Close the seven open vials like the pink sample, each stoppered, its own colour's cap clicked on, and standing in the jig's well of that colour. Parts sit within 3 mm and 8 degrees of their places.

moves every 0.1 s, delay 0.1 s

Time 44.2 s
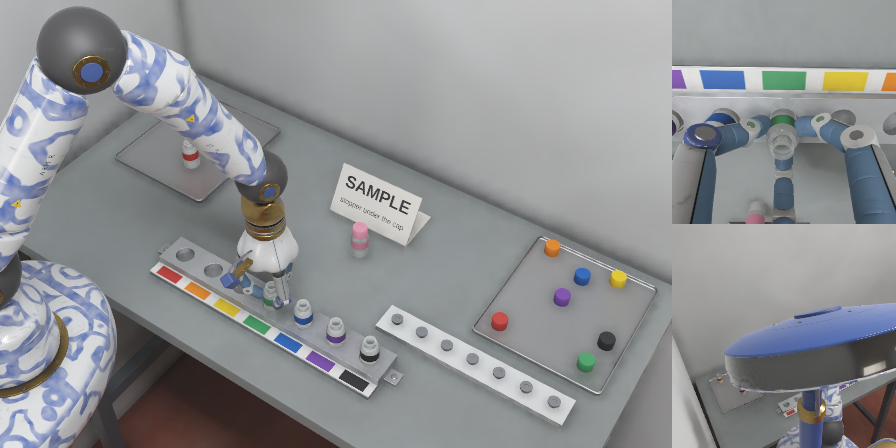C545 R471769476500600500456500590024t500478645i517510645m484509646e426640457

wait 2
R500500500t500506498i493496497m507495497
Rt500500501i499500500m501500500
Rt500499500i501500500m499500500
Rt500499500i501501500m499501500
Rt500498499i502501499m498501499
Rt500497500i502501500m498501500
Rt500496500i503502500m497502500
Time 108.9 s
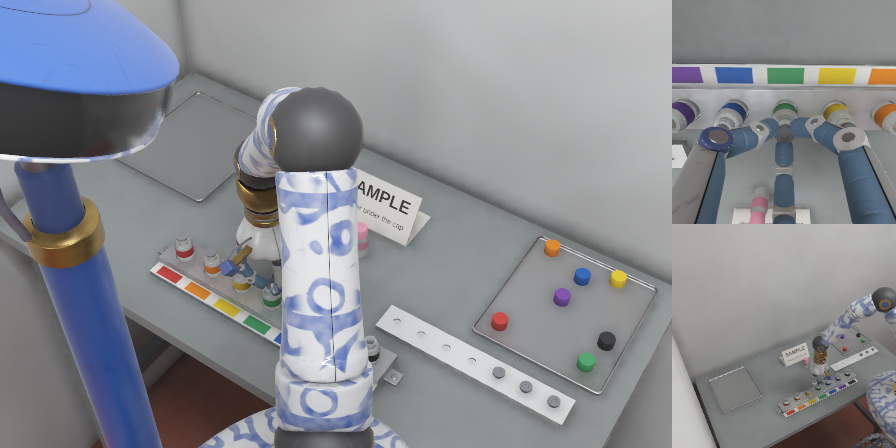C545 R471761477500600500456500590014t500486646i513508646m487507646e491641423

R500502500t500504498i495497497m505497497
R500504500t500501500i501500500m500501500
Rt500499500
Rt500498500i502500500m499501500
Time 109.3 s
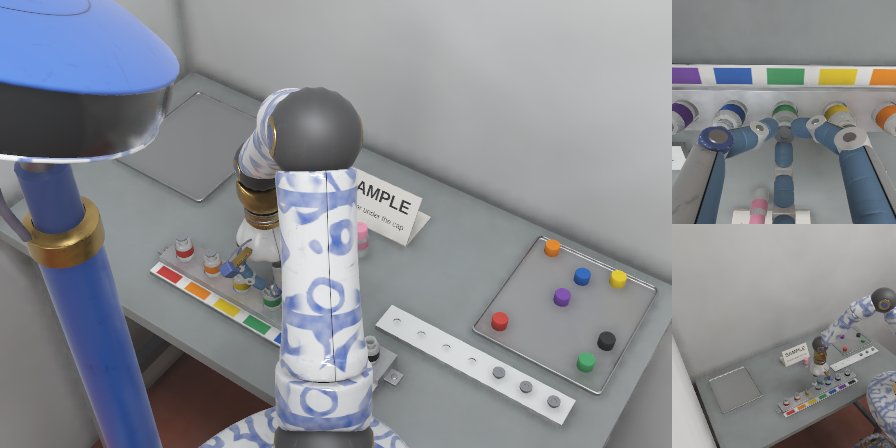C545 R471762477500600500456500590016t500485647i514508646m486508646e491641423

Rt500498500i502501500m498501500
Rt500497500i502501500m498501500
Rt500496500i503502500m497502500
R500498500t500496500
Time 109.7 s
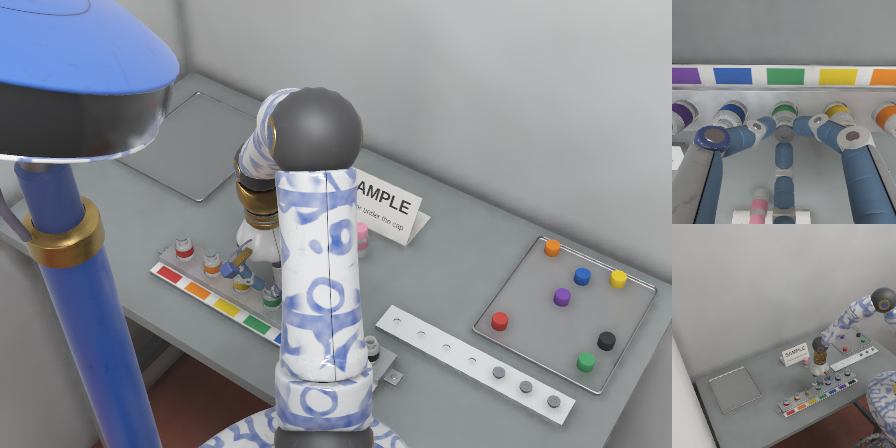C545 R471762477500600500456500590020t500482647i516509646m484509646e491641423

R503489499m498501500
R508480496
R522477490m499500500
R536480486
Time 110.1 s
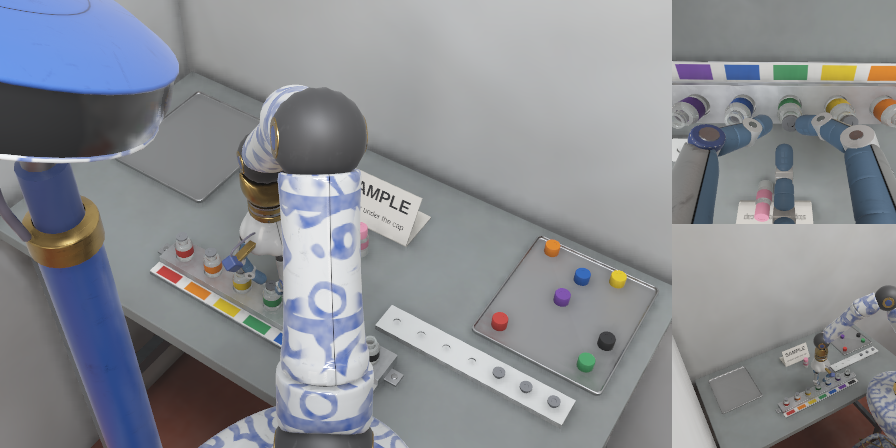C545 R472758476500600500456500590026t500479647i518510646m482510646e492639420

R545489483500501500500
R548497481
R548504480499501499500
R548507481499502499500
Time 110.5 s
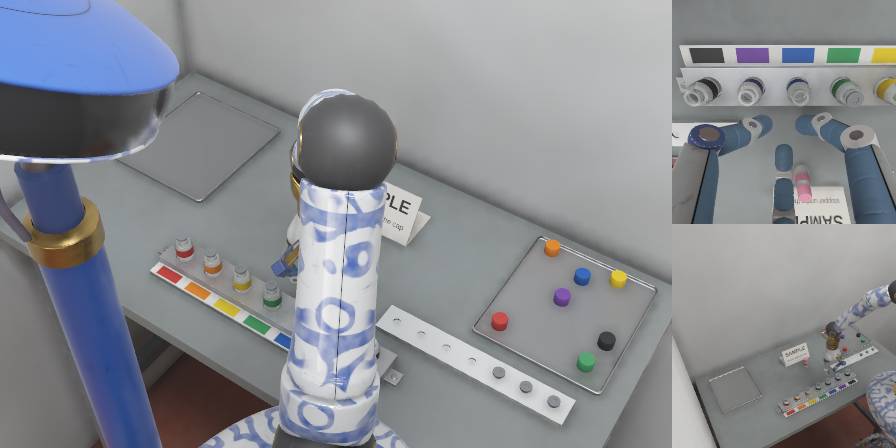C545 R493753469499600501457499590026t500479647i518511646m482510646e499633410

R549508481
R549508481500502500500
R548509481500502500500
R548509481
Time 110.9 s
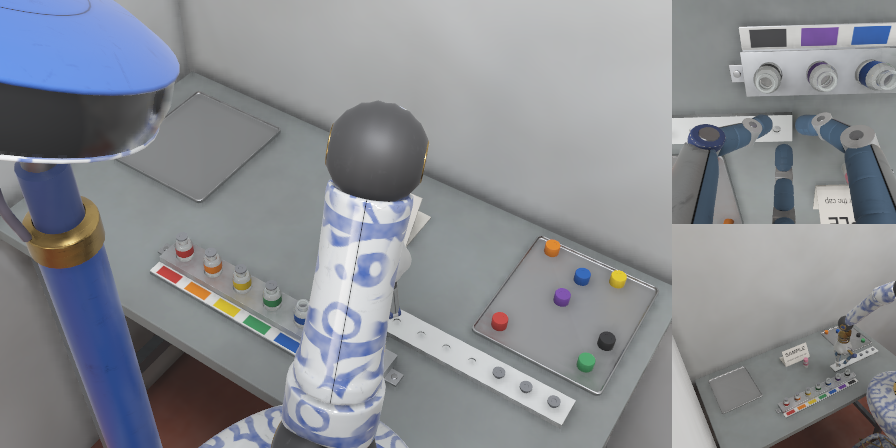C545 R514756461499600501459499591026t500479647i518511646m482510646e506632407

R548509481499502499500
R548509481
R547510481500502499500
R547510482
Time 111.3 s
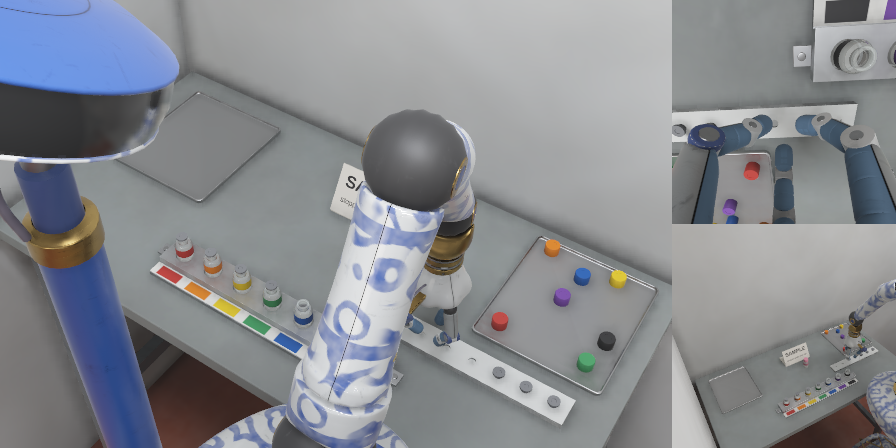C545 R535761453500600500461500592026t500479647i518511646m482510646e515634405

R545510482500501500500
R542510484500501500500
R533511487500501499500
R522510491
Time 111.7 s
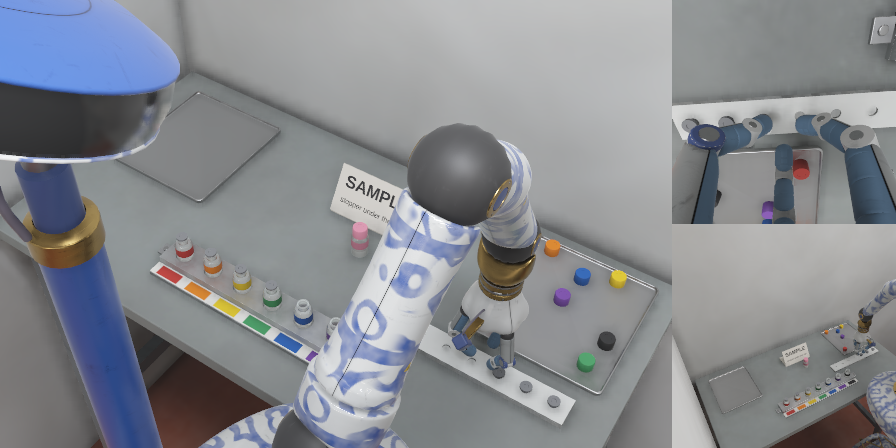C545 R554765446499600500463500593026t500479647i518511646m482510646e525637404

R511505495
hold
R500500500
hold
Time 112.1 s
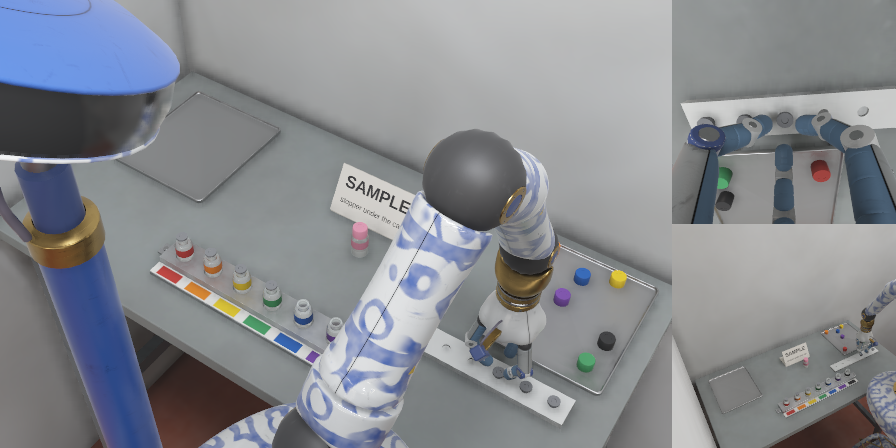C545 R558767444500600500463500593026t500479647i518511646m482510646e529639404

hold
hold
R500506500
R500513500
R500515500
